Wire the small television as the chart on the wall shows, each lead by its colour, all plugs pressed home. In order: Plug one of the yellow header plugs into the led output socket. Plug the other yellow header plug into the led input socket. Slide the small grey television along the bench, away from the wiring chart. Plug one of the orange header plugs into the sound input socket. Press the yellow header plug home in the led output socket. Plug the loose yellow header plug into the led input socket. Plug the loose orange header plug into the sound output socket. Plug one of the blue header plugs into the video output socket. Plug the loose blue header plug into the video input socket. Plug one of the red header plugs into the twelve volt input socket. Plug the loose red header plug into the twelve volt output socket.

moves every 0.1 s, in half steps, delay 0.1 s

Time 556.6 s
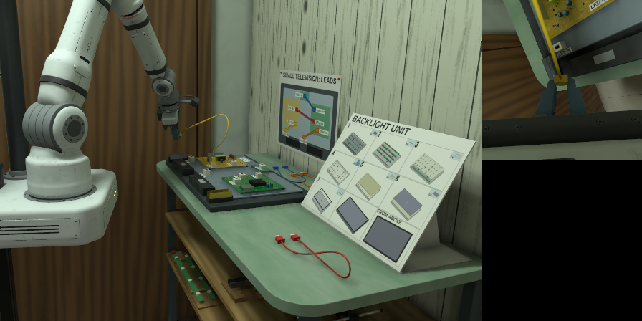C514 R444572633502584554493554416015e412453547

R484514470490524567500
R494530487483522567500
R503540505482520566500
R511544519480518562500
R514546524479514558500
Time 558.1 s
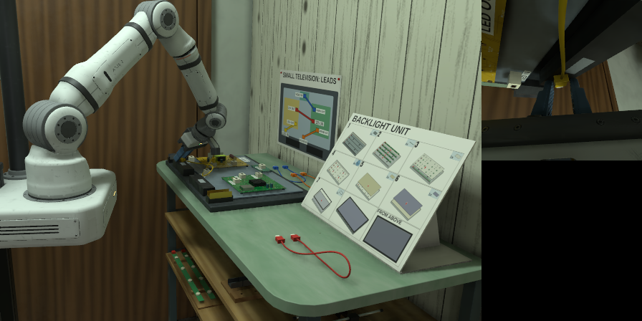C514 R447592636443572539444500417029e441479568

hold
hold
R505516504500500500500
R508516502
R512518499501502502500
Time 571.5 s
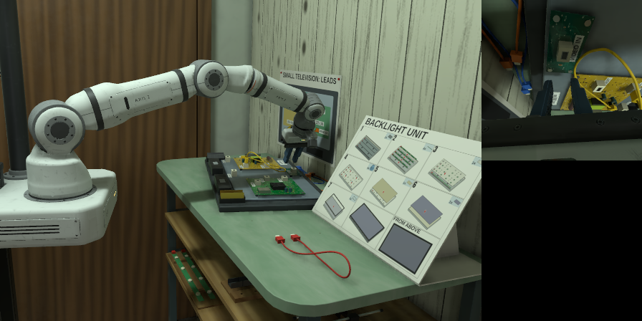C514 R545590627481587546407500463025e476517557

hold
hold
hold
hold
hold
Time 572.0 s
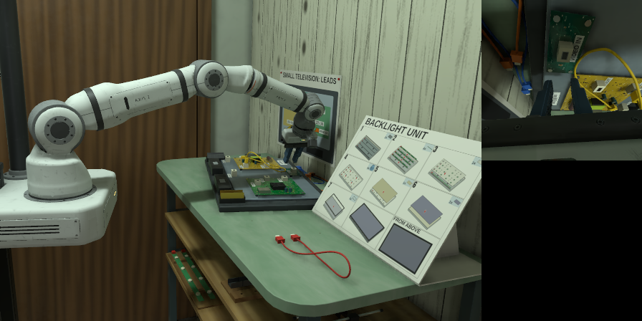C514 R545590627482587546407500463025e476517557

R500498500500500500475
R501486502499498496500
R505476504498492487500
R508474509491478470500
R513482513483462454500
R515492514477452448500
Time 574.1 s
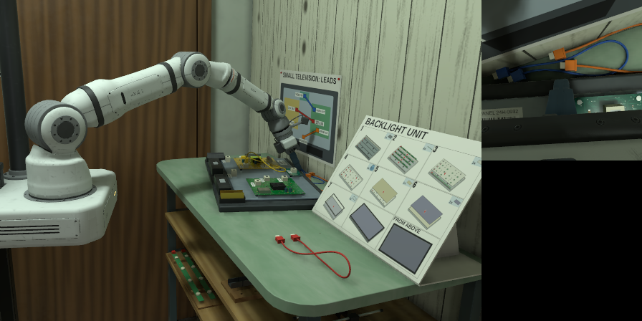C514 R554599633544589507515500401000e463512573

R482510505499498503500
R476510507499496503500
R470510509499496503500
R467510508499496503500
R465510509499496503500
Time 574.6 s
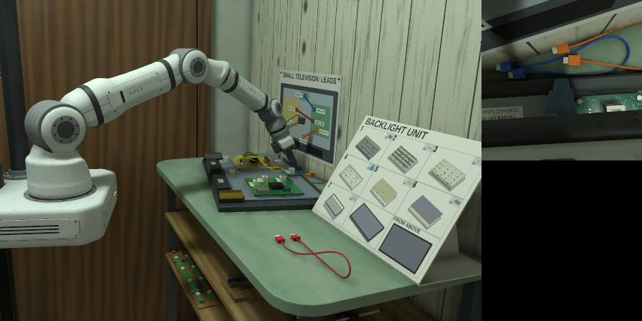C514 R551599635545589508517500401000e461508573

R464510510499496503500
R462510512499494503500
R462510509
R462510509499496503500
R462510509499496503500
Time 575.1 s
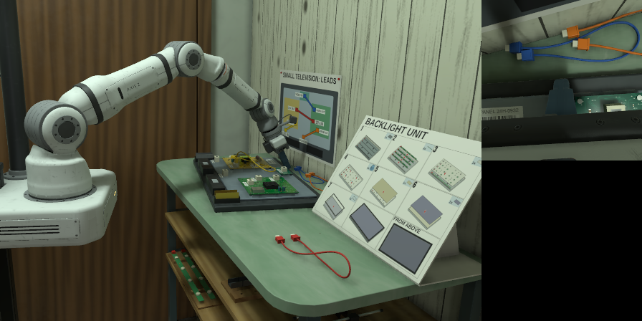C514 R543599637544589510521500402000e457504574

R464510510499494503500
R465510509
R468510507498496504500
R470510506498496504500
R475510505
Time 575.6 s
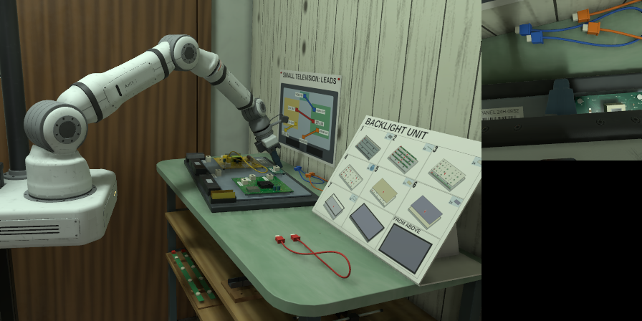C514 R536599639544589512526500403000e454500575

R481510504499498503500
R487510502
hold
hold
R483510504499498503500
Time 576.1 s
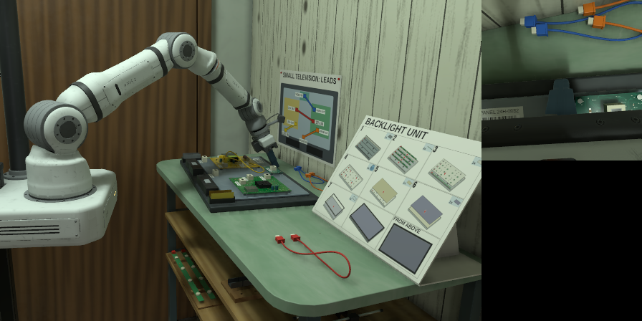C514 R534599640544589512527500404000e453499575

R476510507
R468510510499496503500
R467510513499496503500
R469510511499494503500
R467510513499494503500
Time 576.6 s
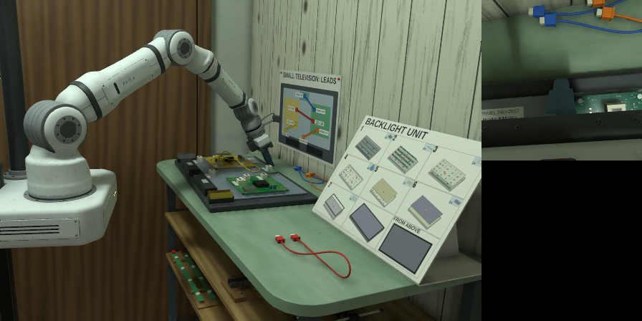C514 R529599642543589514531500405000e451497576

R469510511498494501500
R473510511
R481510508499498503500
hold
R498506504
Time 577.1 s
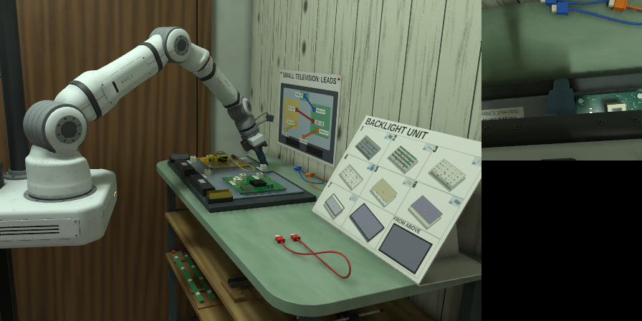C514 R525599644543589515534500406000e449496577

R509498503500500500500
R527488501502500496500
R545476496504500492500
R555470492507498488500
R559474491505498487500
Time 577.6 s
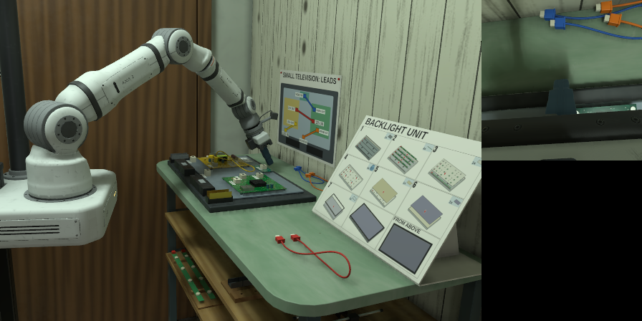C514 R532595644547587517535500406000e451496575

R562482492505498487500
R562490492504500488500
R558496492503500491500
R549502493
R537504494
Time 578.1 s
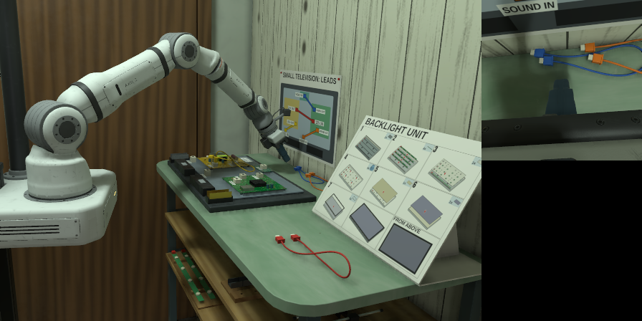C514 R547593642554582520535500407000e456501573

R522504497502500499500
R509500499
hold
hold
hold
R506502508499498498500
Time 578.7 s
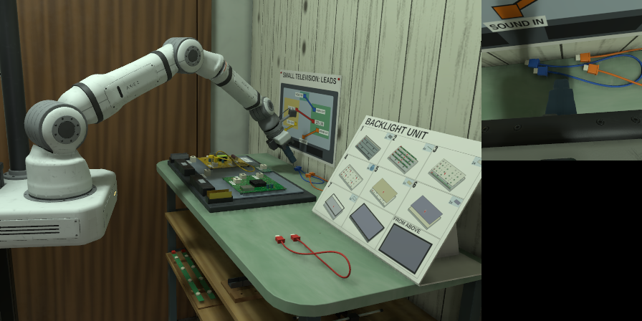C514 R550593641554581521535500407000e458502573

R511504519
R517508532
R523510540
R524516542
R523522540
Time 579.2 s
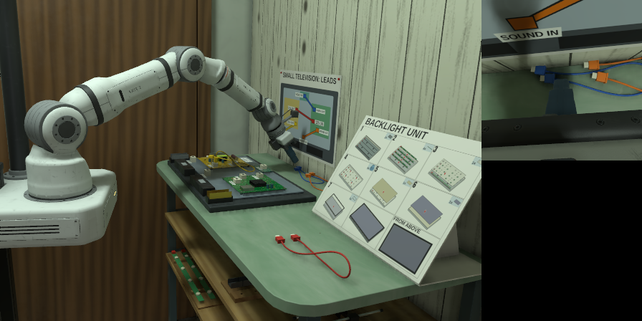C514 R553594647554581521536499407000e459510576

R516524530
R511522519
R506518508
R502512503
R500510500
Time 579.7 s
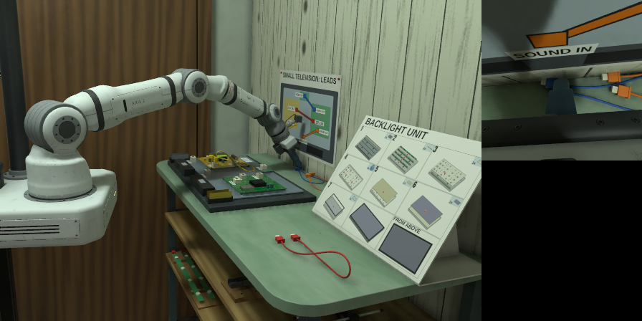C514 R557600653554581521536500407000e462525579

R499510498
R493510497
R485510493
R472510488
R460510484
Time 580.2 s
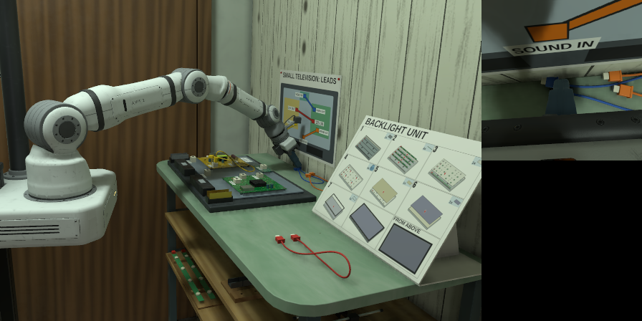C514 R556600653555580521536500407000e461521579

R456510482
R455510480
R455510480
R455510480
R454510483
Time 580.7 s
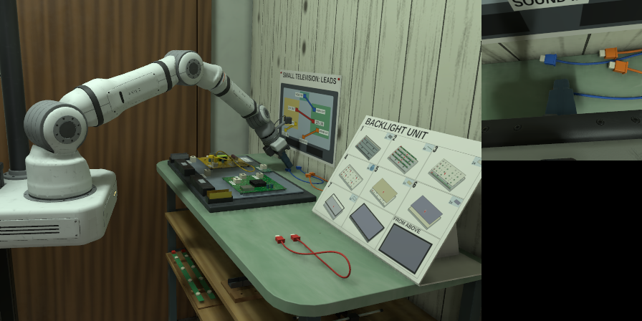C514 R546600649555580522537500407000e456508578

R457510483
R463510484
R474508486
R489502488
R504494485
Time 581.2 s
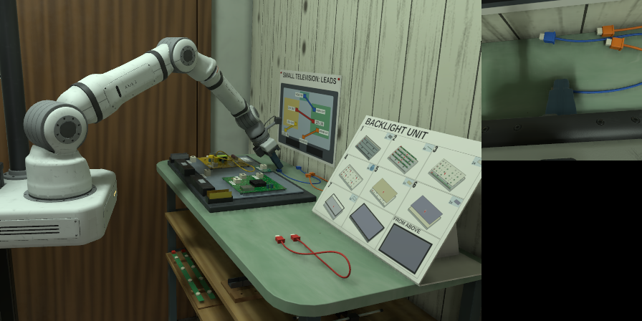C514 R538600646555581521536500407000e453502577

R523484477
R539474471
R547474466
R548478464
R548484464
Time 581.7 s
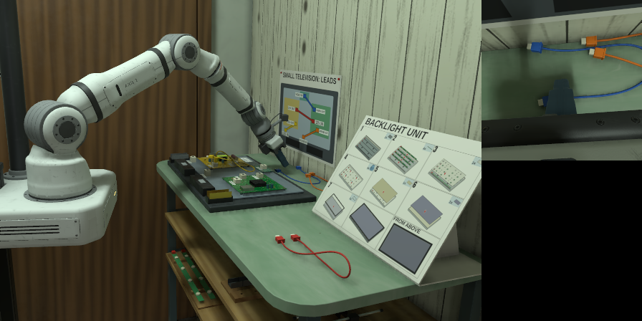C514 R546596640554581521536500407000e457500572

R547488466
R542494469
R534500475
R520504484
R512506492
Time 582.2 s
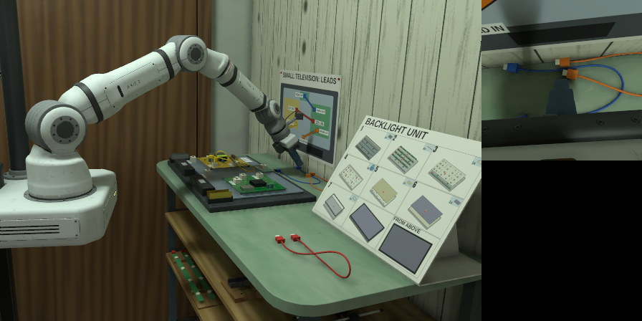C514 R556594632554581521536500407000e462502568

hold
hold
hold
R507502500
R517504500501500502500
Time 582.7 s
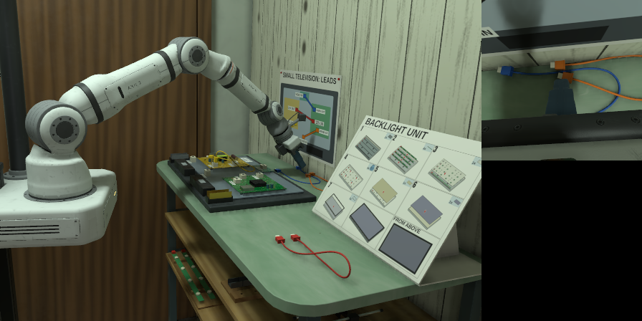C514 R558595631555581521536500407000e462503568

R527512501
R532516500
R526520502
R517520500
R507516500
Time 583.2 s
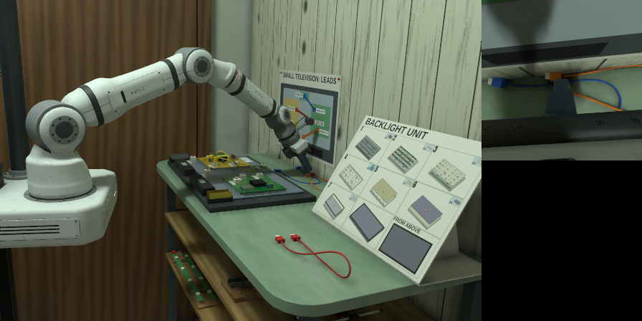C514 R564599632554582521536500407000e466511568

R503510501
R500508500
R499510498
R493510497
R486510497
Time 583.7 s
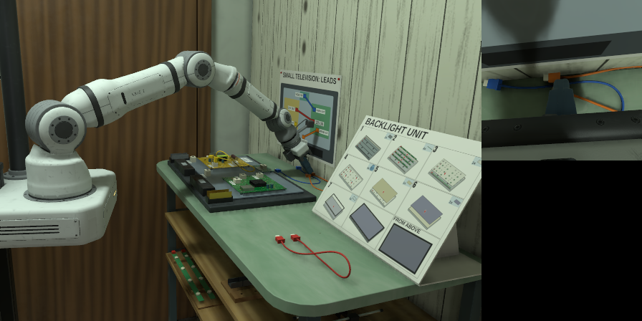C514 R564600631555581522536500407000e466511568

R474510494
R466510492
R462510490
R463510492
R468510493
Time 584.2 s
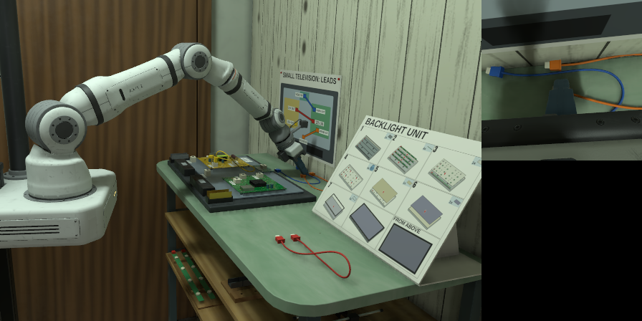C514 R558600630555581522536500407000e463505568

R475508495
R483500497
R491490497
R494480499502504503500
R497472499507512507530
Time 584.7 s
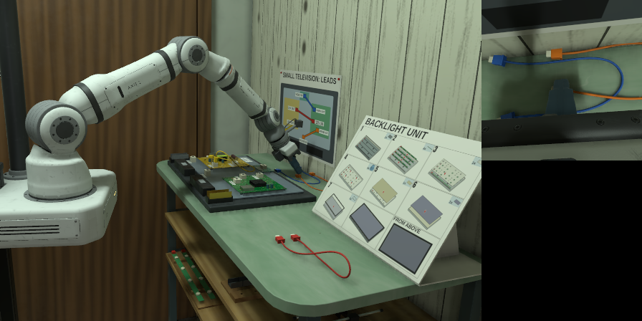C514 R554599629554581521536501407000e462501567

R496472498517530515500
R496476498526548524500
R494480499529558529500
R493482500530558530500
R493484500531558532500
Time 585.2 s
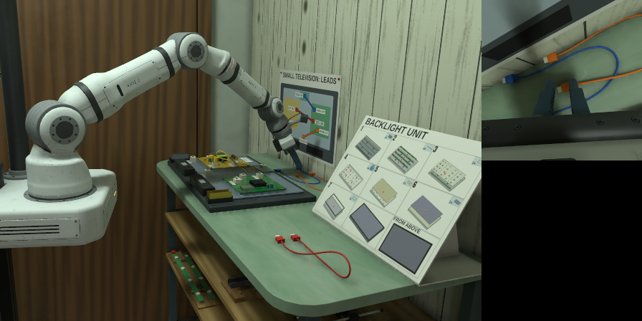C514 R553593629546587520495524403029e462499566

R493484497531556535500
R495486496529556536500
R494486495530556537500
R491488494529554539500
R491488494530552540500
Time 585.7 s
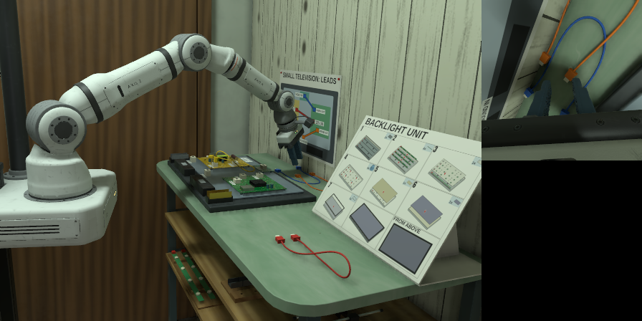C514 R551589628528592526442538428030e465500563

R492492491528552541500
R492494491528552544500
R490500490526550545500
R492502491524548546500
R493508490520542544500
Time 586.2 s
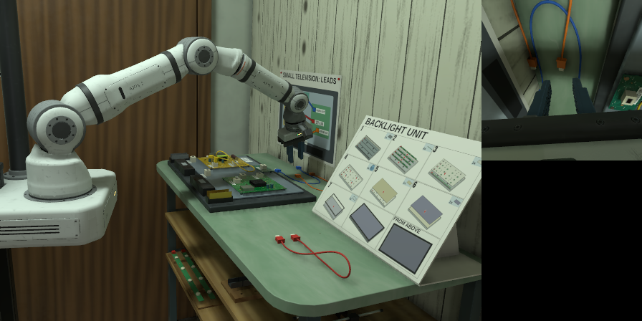C514 R549588626509592538409523466030e469502559

R494510495520536540500
R497510495515526529500
R498506497508516519500
R499502498504506509500
hold
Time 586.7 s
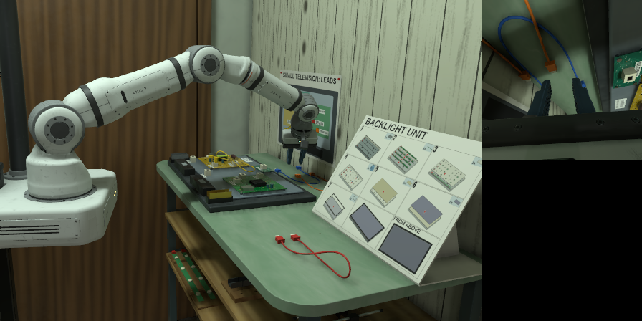C514 R548590625496587549400500492030e474508555

hold
hold
R505506504504496499497
R512514507513490501500
R517526510519484504500
R519532514523480506500
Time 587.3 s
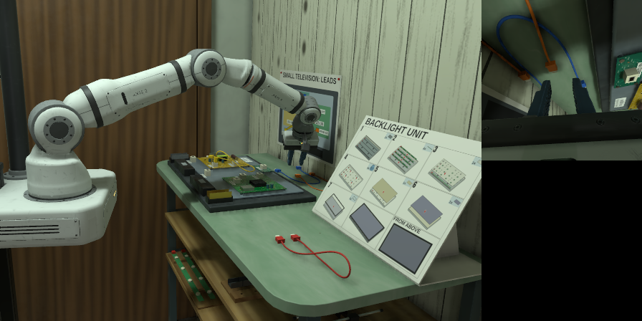C514 R549592625494585553401500489029e475511554

R516534513525478505500
R512532511524480503500
R506528508518484502500
R502524506514490503500
R501518504
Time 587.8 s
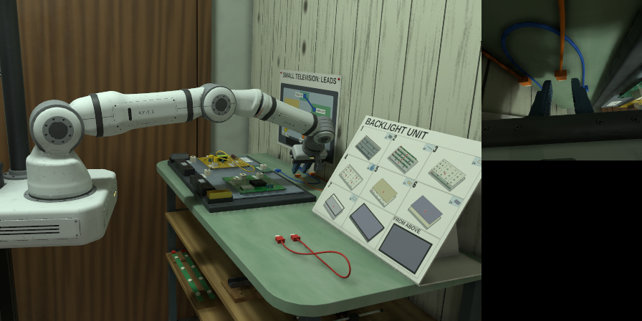C514 R553600628480573566404500471027e482538552

R499512503
hold
hold
hold
R500498500498500501500
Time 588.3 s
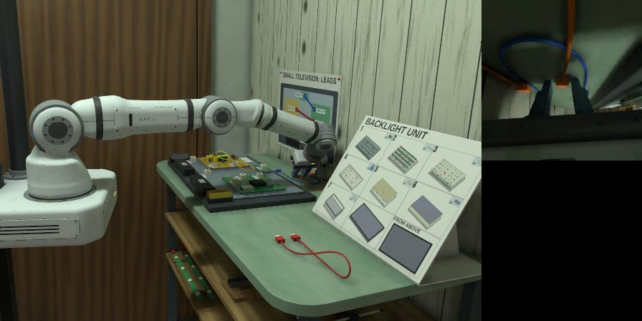C514 R553603629479571567405500470027e483541552

R499498498498502501473
R499500498498502501500
hold
hold
R500496500
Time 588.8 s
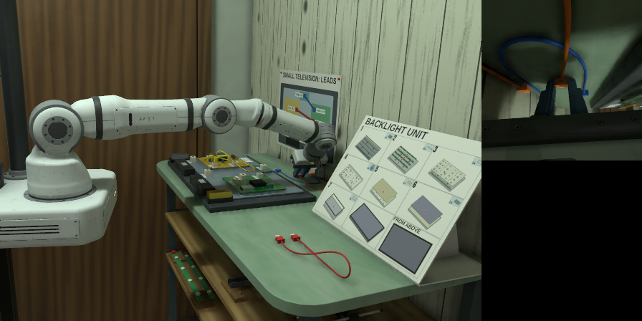C514 R553602629479572567404499471017e482540552

R497482499
R492464498497498499500
R477444494485496496500
R462434490467494491500
R449430486452494482500
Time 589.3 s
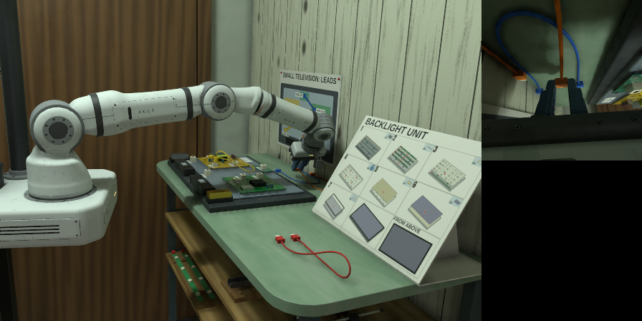C514 R550595628479576562405499469017e481531553

R443440483441492475500
R442450482439488467500
R440458480440486461500
R440464480442482457500
R440466480445480455500
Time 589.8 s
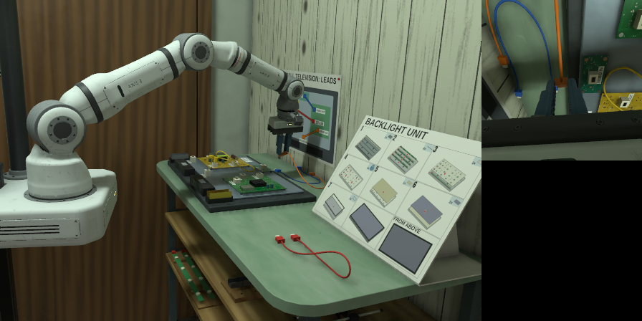C514 R534581623503599513409508459017e461495563

R443472481448474453500
R443474481453470452500
R443476481456464453500
R442478482461460454500
R440482480465454456500
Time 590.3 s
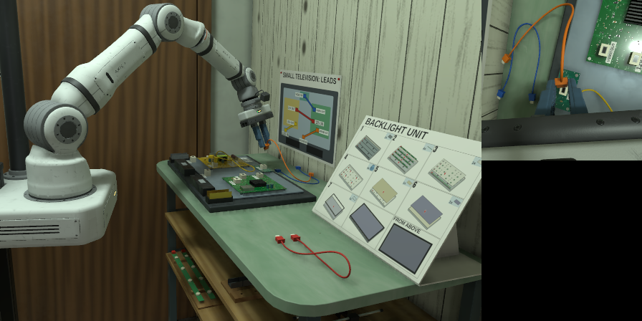C514 R520574619543588482431520431017e441478568

R438484480468448461500
R435486479472444466500
R432488479477442470500
R430490475480438475500
R424494474485436481500
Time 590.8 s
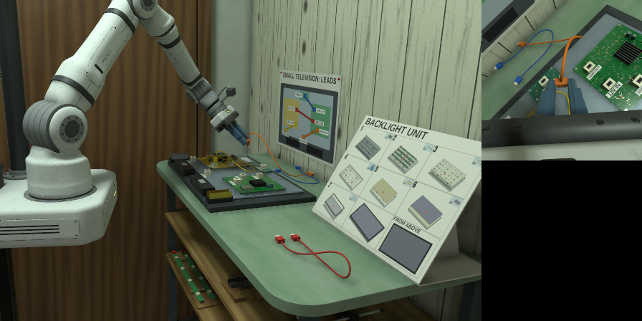C514 R503571613574567494478515404017e425465562

R417502474488436489500
R411510473488436496500
R409520473488444503500
R413532472488454508500
R432542479488470508500
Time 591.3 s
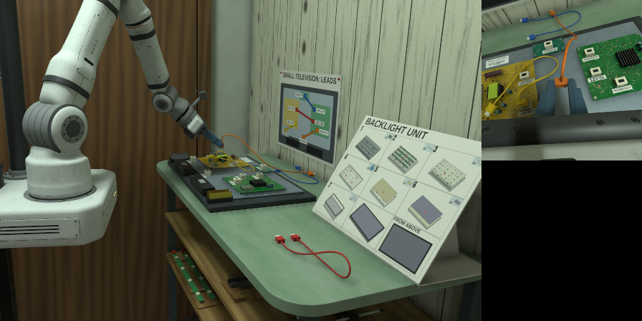C514 R481575606571566524528505404017e415456552

R451546485488484508500
R474540494490494507500
R488528496493498505500
R499514498
hold
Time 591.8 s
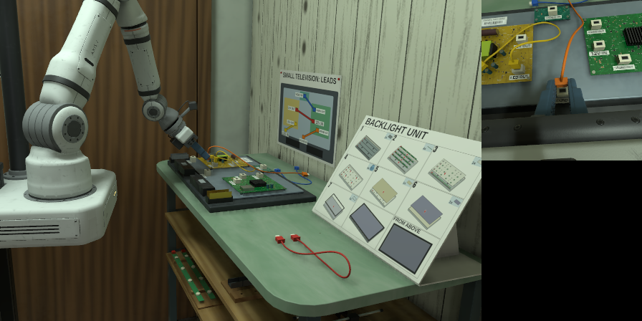C514 R474583604566571525535500406017e416458555

hold
hold
hold
hold
hold
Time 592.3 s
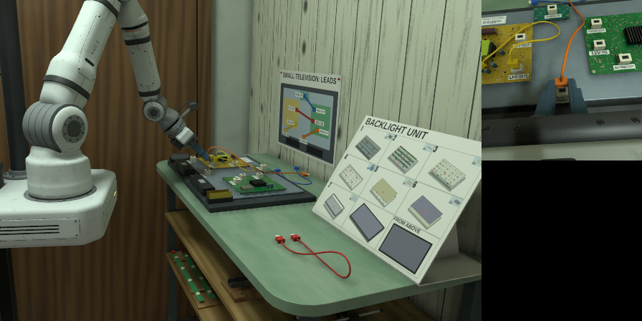C514 R474583604566571525535500406017e416458555

hold
hold
hold
hold
hold
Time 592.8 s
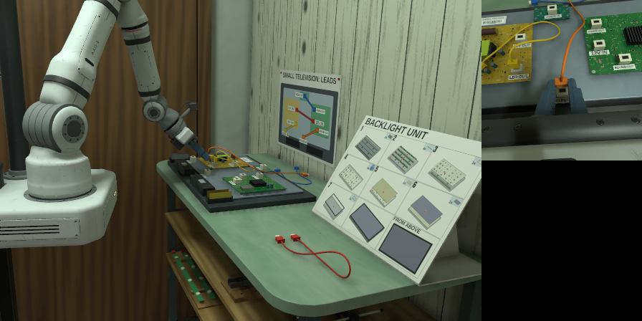C514 R474583604566571525535500406017e416458555

hold
hold
hold
hold
hold
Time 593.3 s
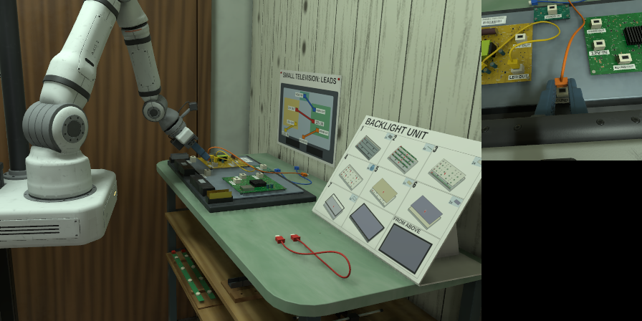C514 R474583604566571525535500406017e416458555

R498510501
R498518501499500503500
R498522501498500504500
R498520501498500504500
R498516501499502503500
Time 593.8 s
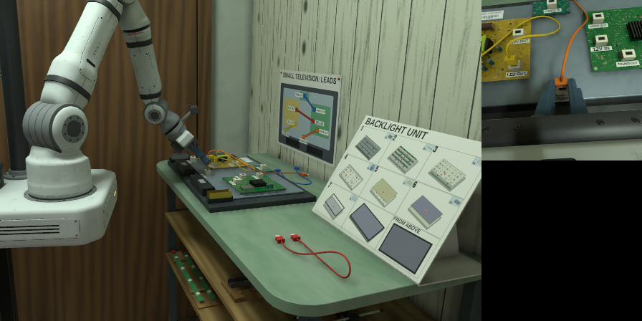C514 R474587605565572524535500406017e418460558

R500514500
R500512500
R500510500
R500510500
R500512500
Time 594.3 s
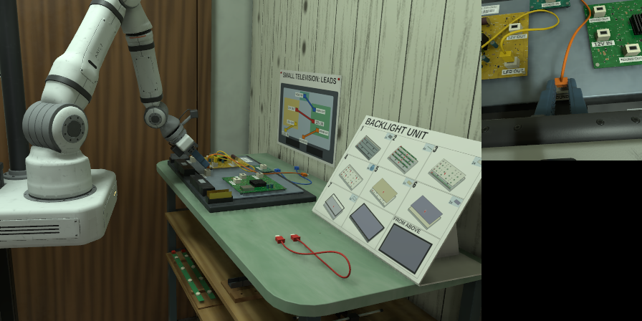C514 R474590605565572524534500406017e419461560

R500518500
R500524500
R500526500
R500524500
hold
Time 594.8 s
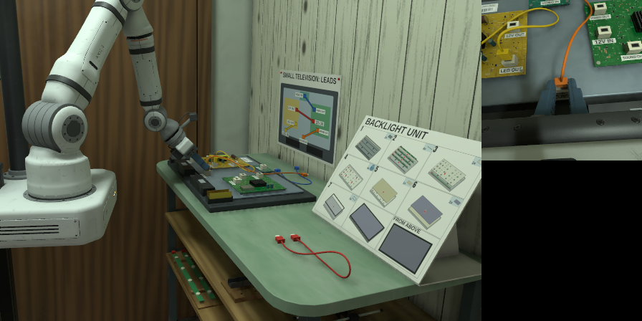C514 R474592605566571524534501406017e420463562

hold
R500510500
R500504500
R500498500
R500492500
